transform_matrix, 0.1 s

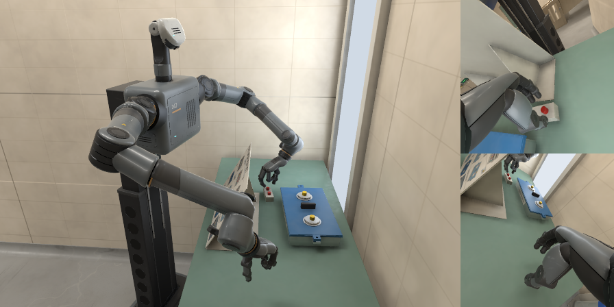R 546 -345 139, 0 1 -100, 39 92 1, 58, tips 16 9 123, 27 83 125, 6 84 124, -13 40 66. L 389 282 65, -4 -6 -100, 67 74 -8, 41, tips 17 -18 123, 26 -75 125, 6 -75 125, -13 -40 67. Base. Camera 759 -1022 810, -36 84 -40, 92 39 -1
right matrix: -0.920 0.391 -0.001 0.546 0.391 0.920 0.007 -0.345 0.004 0.006 -1.000 0.139; gripper: 0.058; thumb: 0.016 0.009 0.123; index: 0.027 0.083 0.125; middle: 0.006 0.084 0.124; ring: -0.013 0.040 0.066
left matrix: -0.740 0.671 -0.045 0.389 0.673 0.737 -0.065 0.282 -0.010 -0.078 -0.997 0.065; gripper: 0.041; thumb: 0.017 -0.018 0.123; index: 0.026 -0.075 0.125; middle: 0.006 -0.075 0.125; ring: -0.013 -0.040 0.067
base: 0.000 0.000 0.000

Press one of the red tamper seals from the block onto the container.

right matrix: -0.920 0.391 -0.001 0.546 0.391 0.920 0.008 -0.345 0.004 0.006 -1.000 0.139; index: 0.027 0.084 0.125; middle: 0.006 0.083 0.124
left matrix: -0.740 0.671 -0.045 0.389 0.673 0.737 -0.065 0.281 -0.010 -0.078 -0.997 0.053; gripper: 0.032; thumb: 0.017 -0.023 0.123; index: 0.025 -0.069 0.125; middle: 0.006 -0.070 0.125; ring: -0.013 -0.040 0.066
